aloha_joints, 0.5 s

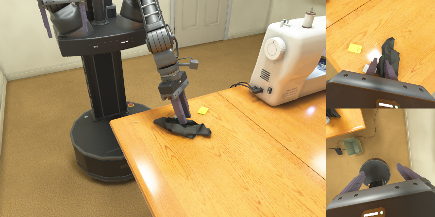R joints -14 -6 -1 123 -21 69 22, 374 -196 251, 0 0 -100, 0 -100 0, 110. L joints -24 80 -29 40 -8 56 60, 737 81 28, 27 21 -94, 62 -79 0, 25. Torso joints 524. Camera 1330 -266 541, -75 34 -57, 42 91 -1
[-0.417, 1.400, -0.507, 0.698, -0.143, 0.978, 1.039, 0.23, -0.244, -0.099, -0.015, 2.143, -0.368, 1.204, 0.381, 1.00, 0.524]

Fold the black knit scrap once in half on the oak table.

[-0.409, 1.416, -0.506, 0.682, -0.143, 0.977, 1.040, 0.00, -0.244, -0.099, -0.016, 2.143, -0.367, 1.204, 0.380, 1.00, 0.524]
